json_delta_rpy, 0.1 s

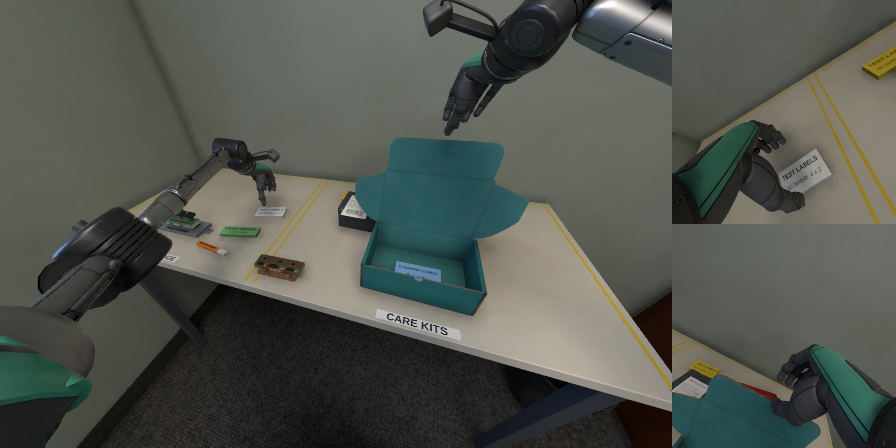R 649 -25 1168, 34 18 -92, 94 -2 34, 26, tips 15 26 124, 21 67 126, 4 68 125, -13 68 122, -28 70 109. L 698 477 906, 1 0 -100, -97 -24 -1, 76, tips 15 -2 124, 21 -92 125, 4 -92 125, -13 -92 122, -28 -94 107. Base. Head 19 30. Camera 151 30 1287, 74 28 -62, 32 -95 -5

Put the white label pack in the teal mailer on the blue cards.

{"left": {"position": {"x": 0.2, "y": 0.9, "z": 0.2}}}
